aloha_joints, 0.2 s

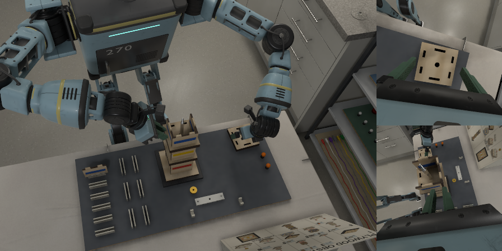R joints 132 34 -108 108 -65 45 -19, 473 -21 339, 7 57 -82, 99 -12 1, 16. L joints 101 47 -111 80 -81 82 -153, 436 359 65, -42 4 -91, 7 100 1, 110. Torso joints 449. Base. Camera 984 -207 1250, -47 25 -84, 38 92 7
[1.760, 0.829, -1.945, 1.403, -1.409, 1.436, -2.669, 1.00, 2.304, 0.594, -1.880, 1.885, -1.140, 0.790, -0.323, 0.15, 0.449, 0.000, 0.000, 0.000]

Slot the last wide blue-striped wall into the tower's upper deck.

[1.761, 0.829, -1.945, 1.405, -1.409, 1.436, -2.667, 1.00, 2.263, 0.711, -1.924, 1.984, -1.203, 0.756, -0.350, 0.15, 0.448, 0.000, 0.000, 0.000]
